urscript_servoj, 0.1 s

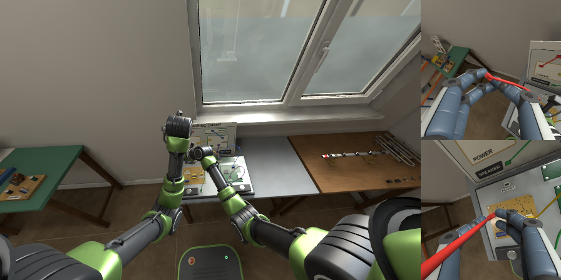R joints -26 18 87 34 -60 117, 617 102 925, 35 16 -92, -18 -95 -24, 14, tips 0 -16 145, 12 16 146, -12 15 147. L joints -21 25 122 -15 -109 99, 608 161 1187, 52 64 -56, 38 -76 -52, 0, tips 0 7 142, 12 -14 148, -12 4 141. Torso joints 664. Base. Camera 113 -6 1668, 67 -5 -74, -7 -100 0
servoj([-0.4594, 0.3202, 1.5195, 0.6015, -1.0448, 2.0494]) # right
rq_move(227) # right
set_thumb([0.000, -0.016, 0.145]) # right
set_index([0.012, 0.016, 0.146]) # right
set_middle([-0.012, 0.015, 0.147]) # right
servoj([-0.3749, 0.4375, 2.1374, -0.2558, -1.8960, 1.7230]) # left
rq_move(255) # left
set_thumb([0.000, 0.007, 0.142]) # left
set_index([0.012, -0.014, 0.148]) # left
set_middle([-0.012, 0.004, 0.141]) # left
set_torso([0.664])
set_base([0.000, 0.000, 0.0000])

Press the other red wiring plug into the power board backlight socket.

servoj([-0.4577, 0.3115, 1.5338, 0.6059, -1.0503, 2.0383]) # right
rq_move(243) # right
set_thumb([0.000, -0.012, 0.145]) # right
set_index([0.012, 0.011, 0.146]) # right
set_middle([-0.012, 0.010, 0.147]) # right
set_thumb([0.000, -0.017, 0.128]) # left
set_index([0.012, 0.014, 0.134]) # left
set_middle([-0.012, 0.015, 0.134]) # left
set_base([0.000, 0.000, 0.0001])
